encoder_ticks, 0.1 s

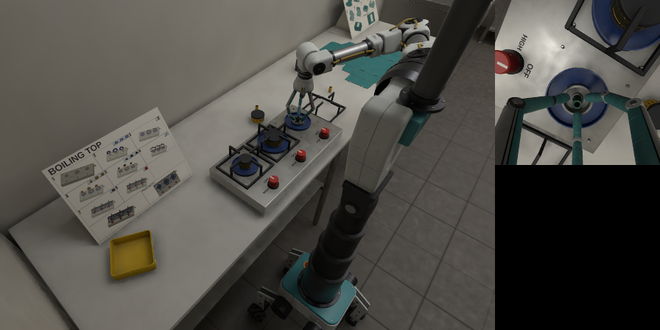R joints 65 73 -86 127 72 -79 55, 430 -339 94, 0 0 -100, 100 0 0, 29, tips 0 -21 199, 18 10 199, -18 10 199. Torso joints 496. Base. Camera -93 636 946, 43 -52 -73, -76 -65 1
2788,2882,1070,3489,2866,1153,2674,29,0,-21,199,18,10,199,-18,10,199,496,0,0,2048

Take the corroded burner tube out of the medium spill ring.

2782,2881,1067,3488,2858,1160,2676,30,0,-21,199,18,10,199,-19,10,199,496,0,0,2048
